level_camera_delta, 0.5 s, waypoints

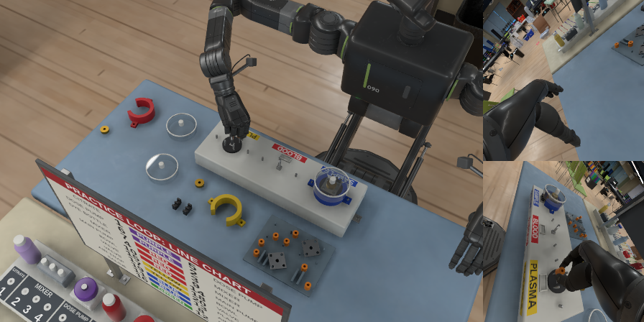R -5 1087 886, 0 100 0, 48 0 -88, 3, tips 15 34 124, 16 59 126, 6 45 65, -10 42 57, -22 41 52. L 516 1020 494, 0 100 0, 53 0 85, 96, tips 15 12 123, 21 -106 124, 4 -106 125, -13 -107 122, -28 -104 102. Base. Camera 1200, 0 81 59, 100 0 0

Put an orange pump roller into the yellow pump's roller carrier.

R500503498500500500497t501509498i501492498m500500500r500500500l501499501 L500500500500500500500 B500500500
